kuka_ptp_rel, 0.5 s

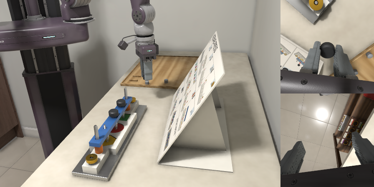R joints -16 -12 37 110 0 46 16, 332 -109 310, 0 0 -100, 0 100 0, 94. L joints 44 23 41 104 -3 12 53, 281 409 115, -1 1 -100, -100 -8 1, 29. Torso joints 839. Base. Camera 1166 206 465, -89 17 -42, 22 97 -6

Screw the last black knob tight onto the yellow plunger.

L: PTP_REL {A1 -19.70, A2 8.54, A3 -7.51, A4 -13.42, A5 0.48, A6 12.54, A7 8.40}
L: GRIP(0.5)
